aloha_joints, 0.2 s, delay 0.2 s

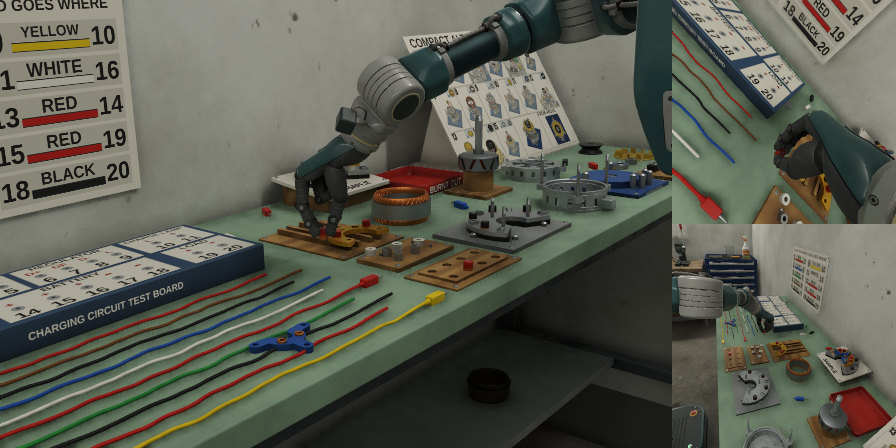R joints 92 28 -109 96 53 -53 70, 600 5 55, -1 -1 -100, 96 27 -1, 5, tips 15 37 124, 24 56 126, 7 58 126, -10 41 57, -22 41 52. Torso joints 712. Base. Camera -178 815 368, 66 -71 -27, -74 -67 -4
[1.598, 0.488, -1.911, 1.675, 0.924, -0.926, 1.222, 0.05, 0.015, 0.037, 0.124, 0.024, 0.056, 0.126, 0.007, 0.058, 0.126, -0.010, 0.041, 0.057, -0.022, 0.041, 0.052, 0.712, 0.000, 0.000, 0.000]

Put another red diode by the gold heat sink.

[1.593, 0.593, -1.906, 1.529, 1.075, -0.791, 0.930, 0.00, 0.015, 0.047, 0.121, 0.023, 0.051, 0.124, 0.006, 0.053, 0.123, -0.010, 0.043, 0.056, -0.022, 0.042, 0.051, 0.711, 0.000, 0.000, 0.000]
